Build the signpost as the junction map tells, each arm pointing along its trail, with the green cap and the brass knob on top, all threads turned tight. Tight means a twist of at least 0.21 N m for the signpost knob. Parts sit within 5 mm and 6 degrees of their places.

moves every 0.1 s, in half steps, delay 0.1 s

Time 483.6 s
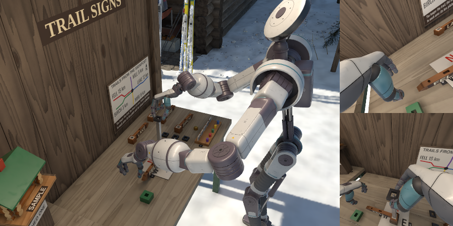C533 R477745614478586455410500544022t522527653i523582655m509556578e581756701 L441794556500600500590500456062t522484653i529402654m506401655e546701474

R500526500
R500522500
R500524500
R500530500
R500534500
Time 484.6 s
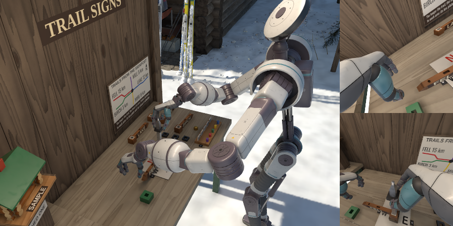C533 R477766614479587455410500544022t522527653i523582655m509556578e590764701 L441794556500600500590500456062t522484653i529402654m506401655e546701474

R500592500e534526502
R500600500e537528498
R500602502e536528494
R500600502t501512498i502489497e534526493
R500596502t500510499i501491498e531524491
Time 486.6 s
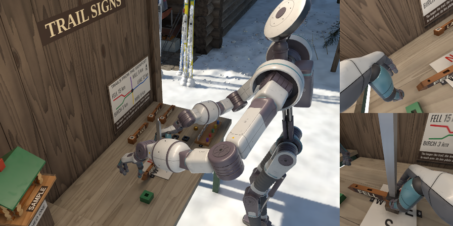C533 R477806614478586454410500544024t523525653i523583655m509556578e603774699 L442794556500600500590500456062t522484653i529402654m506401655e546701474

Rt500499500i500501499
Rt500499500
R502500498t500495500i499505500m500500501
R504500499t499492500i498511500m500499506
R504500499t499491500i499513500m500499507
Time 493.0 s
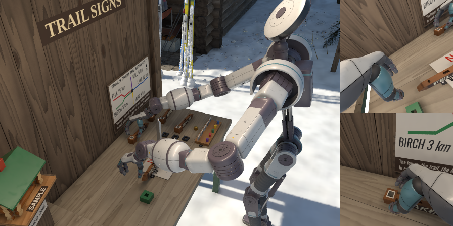C533 R428821672480588458410500544062t522517654i529599654m506599655e574748701 L441794556500600500590500456062t522484653i529402654m506401655e546701474

R494520488
R495516493
hold
hold
hold
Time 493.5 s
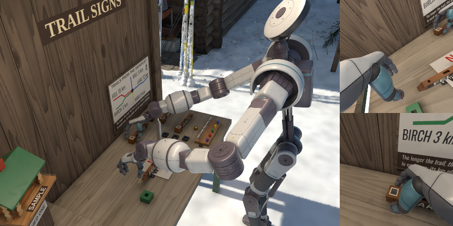C533 R427825671479588458410500544062t522517654i529599654m506599655e573748698 L441794556500600500590500456062t522484653i529402654m506401655e546701474

hold
Rt500501500i500499501m499498500
Rt500505500i500495501m499495500
Rm500495500
Rt500504500i500495500m500495500
Rt500504500i500494500m500495500
Rt499504500i500494500m500495500
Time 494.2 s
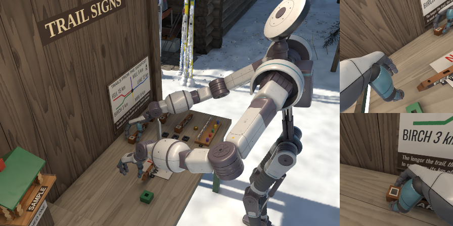C533 R427825670479588458410500544052t522521654i529594655m506593655e573748698 L441794556500600500590500456062t522484653i529402654m506401655e546701474

Rt499504500i500494500m500495500
Rt500505500i500493500m500495500
Rt500505500i500493500m500495500
Rt500501499i500498499m500499499
Rt501513498i500493498m500497499
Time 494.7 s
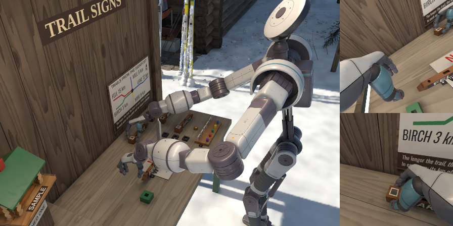C533 R427825671479588458410500544041t521524654i529586655m506587655e573748698 L441794556500600500590500456062t522484653i529402654m506401655e546701474

Rt502525494i500486496m500494498
Rt503533491i500480494m500490497
R500494500t503531491
R500490500t503531491i500478494m501488496
R500482500
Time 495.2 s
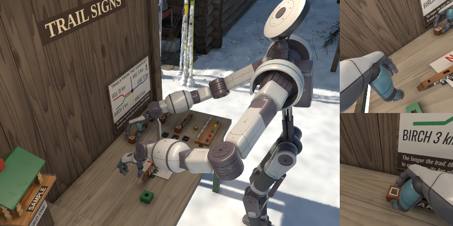C533 R427824671479588458410500544038t521528653i530586655m506587654e573748698 L441794556500600500590500456062t522484653i529402654m506401655e546701474

R500474500
R500464500e505492524
R502454500
R505442497
R511432488
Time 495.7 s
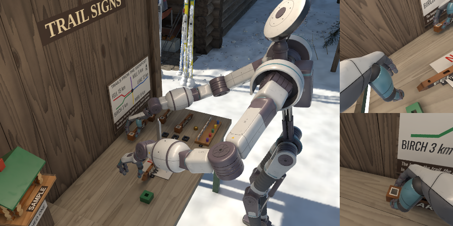C533 R428814670479588458410500545038t521528653i530585655m506586654e574747704 L441794556500600500590500456062t522484653i529402654m506401655e546701474

R524418477
R535406465502498498500e525500545
R544400459e523498542
R548402453e519496535
R550406450e516496528
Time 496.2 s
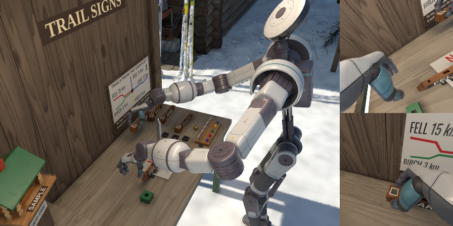C533 R437791662479589459410499544038t521528653i530585655m506586654e580748714 L441794556500600500590500456062t522484653i529402654m506401655e546700474

R551410448e509496523
R551410446e506494518
R553412446500498498500e501490515
R555410447
R556412443501498496500
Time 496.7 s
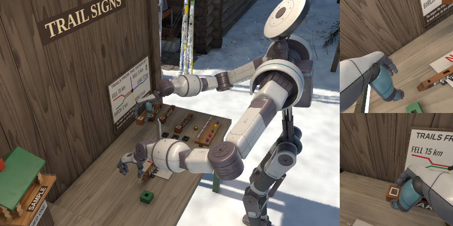C533 R452766648479589459410499544038t521528653i530585655m506586654e583746718 L441794556500600500590500456062t522484653i529402654m506401655e546700474

R556414441
R556414441e482482498
R559418440502498498500e480480498
R559418440e476478490
R559420438e473480484
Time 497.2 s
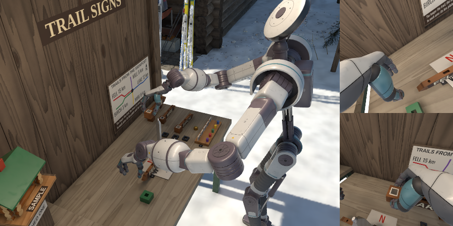C533 R465747634480589460410499544038t521528653i530585655m506586654e579743718 L441794556500600500590500456062t522484653i529402654m506401655e546701474

R561422438e471478481
R556436441501500496500
R549450448
R536474461
R524492475
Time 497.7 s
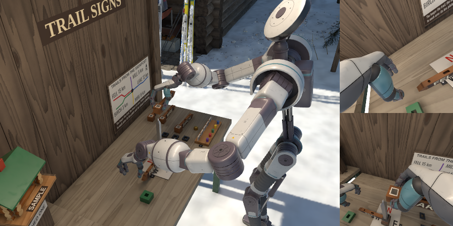C533 R479732621480590460410500544038t521528653i530585655m506586654e574740713 L441794556500600500590500456062t522484653i529402654m506401655e546701474

R511502488
hold
hold
hold
R494502488
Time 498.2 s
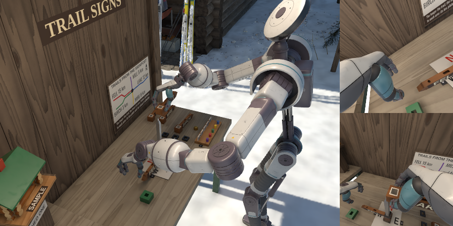C533 R480732620481590460410500544038t521528653i530585655m506586654e574741712 L441794556500600500590500456062t522484653i529402654m506401655e546701474

R490506479
R486510472500502500500
R486512472
R491516477500502502500e493500486
R495518487
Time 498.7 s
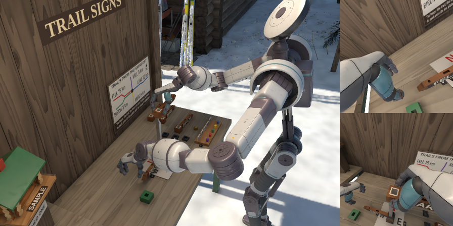C533 R477736613480590460411500545038t521528653i530585655m506586654e571741707 L441794556500600500590500456062t522484653i529402654m506401655e546701474

R497526495
R498534500
R500538500
R500534500
R500528500
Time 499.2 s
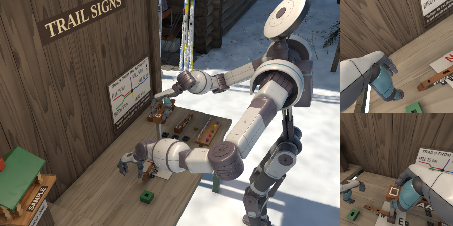C533 R477744613480589460411500545038t521528653i530585655m506586654e574745707 L441794556500600500590500456062t522484653i529402654m506401655e546701474

R500522502
R502522500
R502526500t504531491
R500532500e509508504
R500538500e511510505
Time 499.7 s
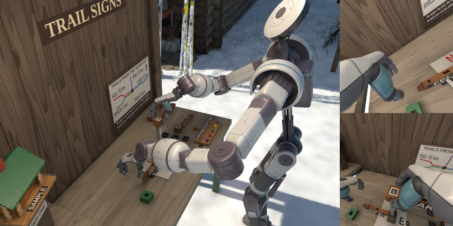C533 R477751613480589460411500545038t522528653i530585655m506586654e577748707 L441794556500600500590500456062t522484653i529402654m506401655e546701474

R500544500e514514501
R502554500e518522500
R500564500e523526499
R500576500e527528498
R500586502500502500500e531530499
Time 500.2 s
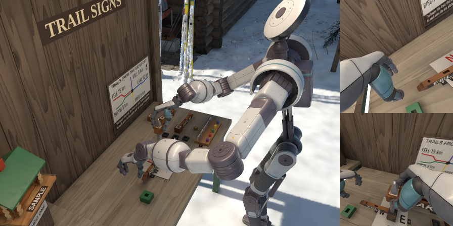C533 R477767613480590460411500545038t522528653i530585655m506586654e582754708 L441794556500600500590500456062t522484653i529402654m506401655e546701474

R502596502e533534497
R502602502e534536495
R500600502e532532493
R500588502e528526494
R502574502e522522493
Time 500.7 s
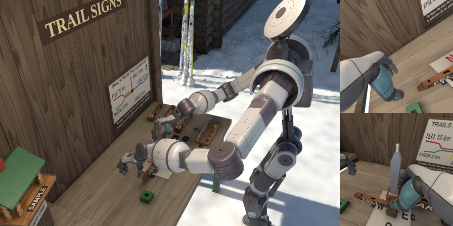C533 R477791613480589460411500545038t522527653i530585655m506586654e590762706 L441794556500600500590500456062t522484653i529402654m506401655e546700474

R502556502
R500538502
R500524502
R500514502
R500506502
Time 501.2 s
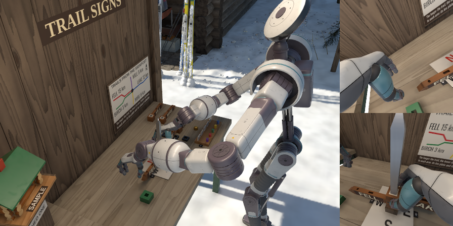C533 R477799613479589460411499546038t523527653i530585655m506586654e593765705 L441794556500600500590500456062t522484653i529402654m506401655e546701474

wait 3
Rt501524494i499484495m500492497
R500502502t500508499i500494499m500497499
Rt500499500i500501500m500501500
hold
Ri500501500m500501500
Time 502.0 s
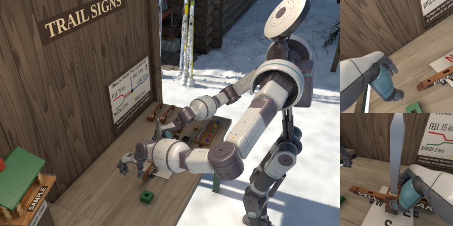C533 R477799613479589460411500546042t523525654i531587655m506587655e593765705 L441794556500600500590500456062t522484653i529402654m506401655e546701474

R500498500t500500499i500501500m500501500
Rt500498500i500503500m500503500
Rt499494500i500508500m500507500
R500500500t499491500i500510500m500509500
R502498500t499494500i499508500m500508500
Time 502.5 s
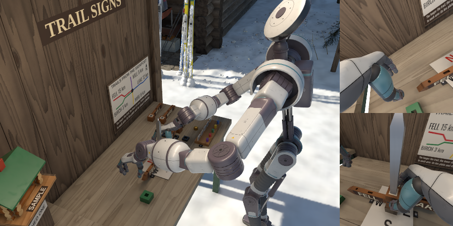C533 R477799613479590461411500546057t522518653i531596655m506596655e593765705 L441794556500600500590500456062t522484653i529402654m506401655e546701474

R505490507
R509478516t499500500
R517462533e506486536
R523452542
R516462530
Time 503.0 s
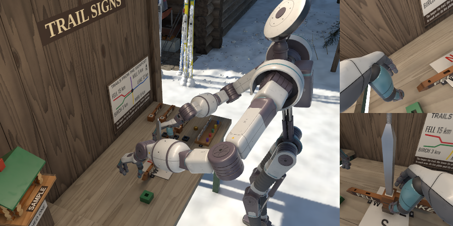C533 R480792619479589461411499546061t521517653i530598655m506599655e595763711 L441794556500600500590500456062t522484653i529402654m506401655e546701473

R508486512
hold
hold
hold
hold
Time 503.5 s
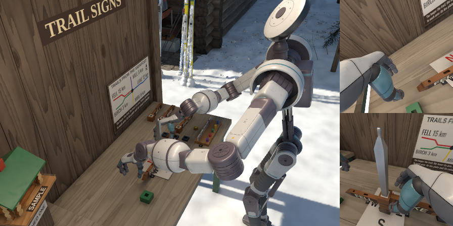C533 R481790620479590461411500546061t521517653i530598655m506599655e595762713 L441794556500600500590500456062t522484653i529402654m506401655e546701473

hold
hold
hold
hold
Rt500497501i499505501m500494498
R500500502t500488501i497515501m500475485
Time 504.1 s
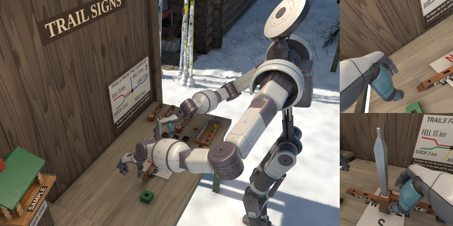C533 R481790621479590461411500546061t521517653i529599655m506598654e595762713 L441794556500600500590500456062t522484653i529402654m506401655e546701474

Rt500478501i494524500m501460462
Rt500475498i493524497m502464451
Rt500481497i495516496m502481460
Rm501495476
Rm501499489
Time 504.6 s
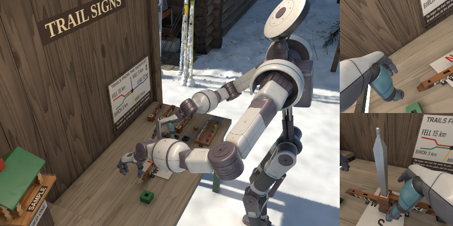C533 R481790621479590460411500546081t521488652i522625654m508554599e595762713 L441794556500600500590500456062t522484653i529402654m506401655e546701474

Rm500500494
hold
hold
hold
R497488512t500507501i499497500
R491476529t500511501i499494500
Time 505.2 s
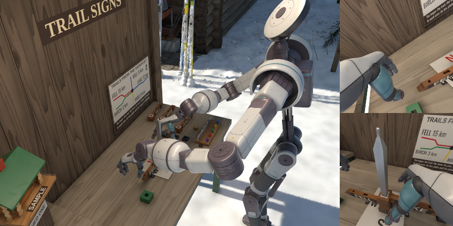C533 R481790621479590460411500546080t521488652i522624655m508554593e595762713 L441794556500600500590500456062t522484653i529402654m506401655e546701474

R476472552500498500500t501513501i500492500
R462480569498498500500t500512501i500494499e497470540
R452492585t500511500e500470545
R454504596498500502500t500511500i500495499e508474547
R461516600498498502500t500511500i500493500e518480545
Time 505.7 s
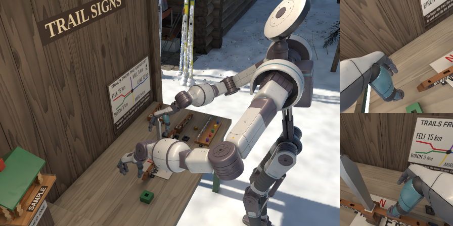C533 R471786639480589459411500545055t521507653i521612655m508554593e595756723 L441794556500600500590500456062t522484653i529402654m506401655e546701474

R471522602t500511500i500490500e525482545
R483526603498500502500t500504500i500489500e531486546
R497538602498500502500t500503500i500491500e541492546
R510546599498500502500t500502500i500497500e549498546
R521546595498498502500t500503500i500498500e555498545
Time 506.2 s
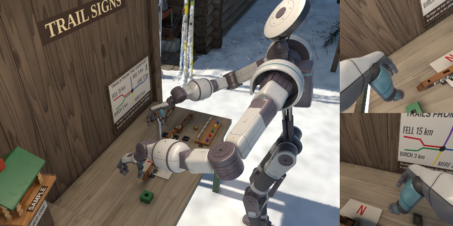C533 R468794665479588458410500544039t521516653i521598655m508554593e603752735 L441794556500600500590500456062t522484653i529402654m506401655e546701474

R535554588t500504500i500495499m500500499e562502543
R543556582498500502500t499500500i500499500m500501500e564502541
R549560573498500502500t500501500m500500501
R553564565m500500501
R550566550498498500500
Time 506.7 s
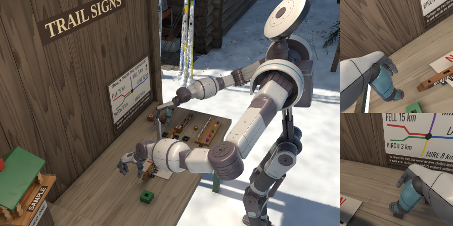C533 R478809686479587456410500543037t521519653i521597655m508554593e620753745 L441794556500600500590500456062t522484653i529402654m506401655e546701474

R541562536498498502500
R526554522
R514542509
R503522503
R502508500
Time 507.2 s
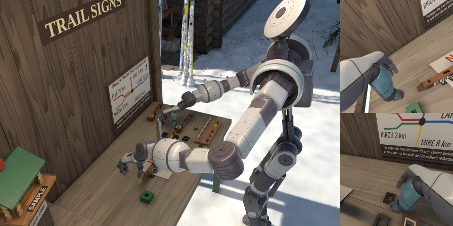C533 R485821691479587455409500542036t521519653i521597655m508554593e627756745 L441794556500600500590500456062t522484653i529402654m506401655e546701473

hold
hold
R499508496
R498514491500502498500
R497522487e490506490
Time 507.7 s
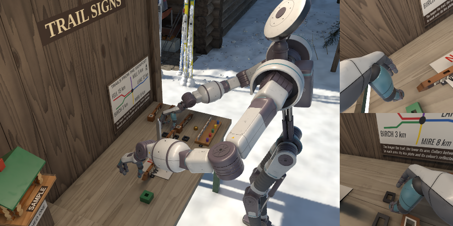C533 R485822690479587455410501543036t521519653i521597655m508554593e627757744 L442794556500600500590500456062t522484653i529402654m506401655e546701474

R495522487
R493522486
R495522487
R496518491
R497512495
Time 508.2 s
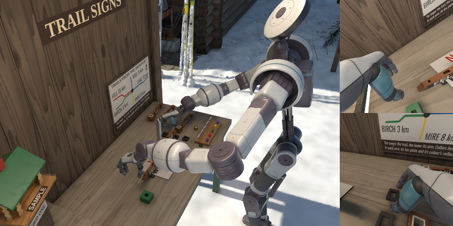C533 R483828687480587455410501543036t521519653i521597655m508554593e624759741 L441794556500600500590500456062t522484653i529402654m506401655e546701474

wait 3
Rt500499500
Rt500502500i500498500
Rt500505500i500495500
hold
Ri500494500
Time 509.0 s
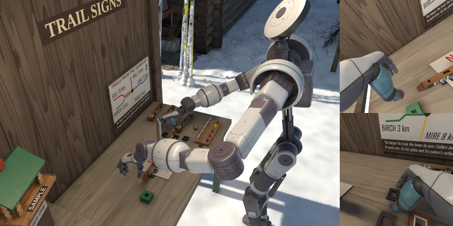C533 R483828687479587455410501543033t522521653i522595655m508554593e624759741 L442794556500600500590500456062t522484653i529402654m506401655e546701474

Rt499504500i500494500
Rt499504500i500494500
Ri500493500
Rt500504500i501493500
Rt499505500i501493500
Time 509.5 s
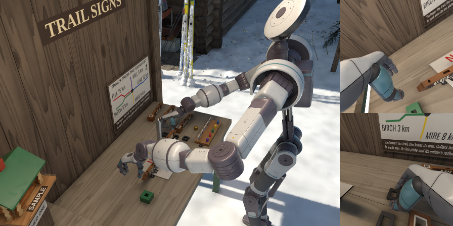C533 R483828687479587455410501543025t522526654i522587655m508554593e624759741 L442794556500600500590500456062t522484653i529402654m506401655e546701474

Rt499505500i501493500
Rt499501499i500497499
Rt500508498i501492498m500500498
Rt500515497i502485496m500499496
Rt501521496i503481495
